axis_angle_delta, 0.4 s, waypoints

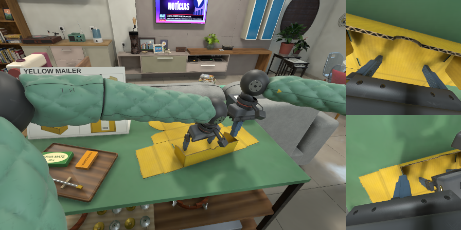R 733 -1 82, -9 12 -99, -35 92 14, 0. L 736 136 17, 25 10 -96, -37 93 0, 108. Camera 248 258 498, 82 -2 -57, -1 -100 3

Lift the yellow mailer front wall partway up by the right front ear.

right position: -1.5 -0.5 0.5; rotation: -0.65 -0.76 -0.08 0.3
left position: 0.0 0.2 -1.8; rotation: 0.84 0.52 0.16 2.3; gripper: 10.8
